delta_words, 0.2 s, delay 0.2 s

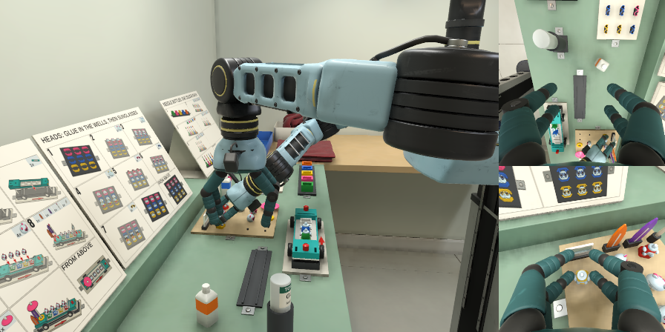R -92 404 916, -69 67 27, 36 0 93, 19, tips 19 -18 131, 19 18 130, -19 19 131, -19 -19 131. L -17 249 565, 0 100 0, -99 0 14, 69, tips 19 43 131, 19 -43 131, -19 -43 131, -19 43 131. Base. Camera 450, 0 28 96, 100 1 0

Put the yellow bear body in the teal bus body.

R right 12 up 25 near 4 ccw 8 close 1t500500500i500500500m500497499r500503499 L right 0 tipaway 0 open 1i500500500m500500500r500500500 B500500500
